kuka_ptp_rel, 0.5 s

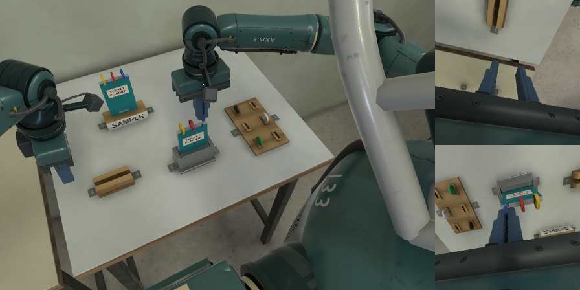R joints 82 7 -82 77 -98 94 -111, 482 25 973, -1 2 -100, 1 100 2, 4. L joints 109 58 -115 103 -87 83 -48, 457 327 984, 1 11 -99, -100 1 -1, 30. Torso joints 420. Base. Camera 53 215 1492, 52 -28 -81, -46 -89 2

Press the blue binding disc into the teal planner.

R: PTP_REL {A1 -1.41, A2 -0.25, A3 -1.03, A4 -0.65, A5 -1.13, A6 -1.58, A7 -0.35}
R: GRIP(0.0)
